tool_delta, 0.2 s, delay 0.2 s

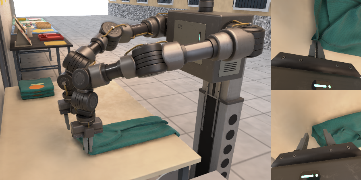R -253 523 919, 4 100 2, 91 -5 42, 50. L -176 558 794, 0 100 0, 91 0 42, 4. Base. Camera 583, 0 36 93, 100 -1 0

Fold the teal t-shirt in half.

R500500513500500500500 L500500500500500500496
